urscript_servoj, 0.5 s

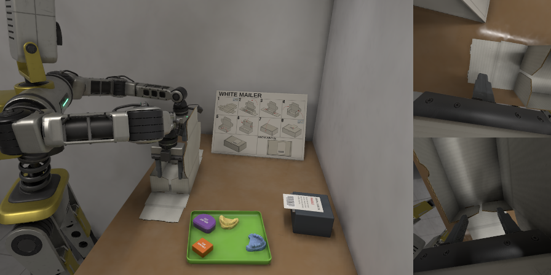R joints 94 15 -110 95 92 -70 11, 414 -17 82, 0 1 -100, 93 -37 0, 65. L joints 68 50 -74 81 76 -82 4, 519 302 75, 8 -4 -100, -43 -90 0, 0. Torso joints 469. Base. Camera 336 -946 641, 21 89 -41, 97 -23 -1
servoj([1.6375, 0.2628, -1.9213, 1.6567, 1.6095, -1.2255, 0.1885]) # right
rq_move(104) # right
servoj([1.1907, 0.8688, -1.2876, 1.4181, 1.3318, -1.4337, 0.0759]) # left
rq_move(255) # left
set_torso([0.469])
set_base([0.000, 0.000, 0.0000])

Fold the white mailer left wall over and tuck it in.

servoj([1.6245, 0.2556, -1.9339, 1.6561, 1.5989, -1.2167, 0.1954]) # right
rq_move(103) # right
servoj([1.1766, 0.6415, -1.3109, 0.8767, 1.3187, -1.3881, -0.2635]) # left
